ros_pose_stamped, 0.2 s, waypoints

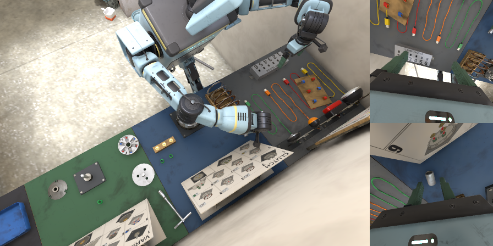R 568 17 41, -16 6 -99, -41 -91 1, 42. L 443 317 259, 1 1 -100, -1 -100 -1, 110. Base. Camera 686 -441 1053, -31 21 -93, 58 82 -1
right_pose: {position: {x: 0.5684, y: 0.0171, z: 0.0409}, orientation: {x: -0.974, y: 0.208, z: 0.084, w: 0.014}}
right_gripper: {position: 0.0417}
left_pose: {position: {x: 0.4433, y: 0.3171, z: 0.2589}, orientation: {x: -1.000, y: 0.003, z: -0.004, w: 0.007}}
left_gripper: {position: 0.1100}
base: {forward: 0.0000, left: 0.0000, turn_left: 0.000}

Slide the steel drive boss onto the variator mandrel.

right_pose: {position: {x: 0.5668, y: 0.0184, z: 0.0237}, orientation: {x: -0.975, y: 0.205, z: 0.083, w: 0.014}}
left_pose: {position: {x: 0.4433, y: 0.3172, z: 0.2590}, orientation: {x: -1.000, y: 0.003, z: -0.005, w: 0.007}}
